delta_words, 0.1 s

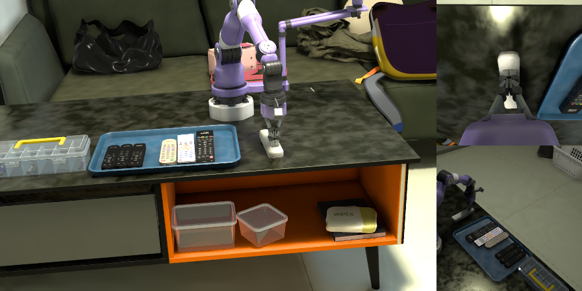R 114 640 1531, 0 100 0, -99 0 -11, 0. Camera 675, -2 39 92, 100 6 0

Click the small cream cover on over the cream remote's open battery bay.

R up 5 away 2 tipaway 0 open 40
